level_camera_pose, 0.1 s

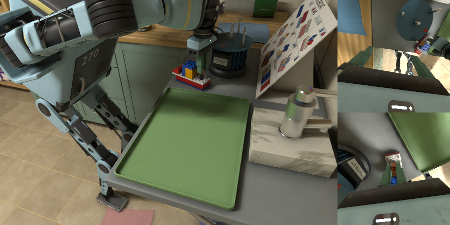R 98 400 729, 1 100 0, -66 1 -75, 14. L 167 175 957, 0 100 0, -41 0 -91, 110. Camera 475, -3 63 77, 100 5 0
R525600432501600500434501425014 L542544489500600500459500409110

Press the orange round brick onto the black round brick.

R524600433501600500434500425000
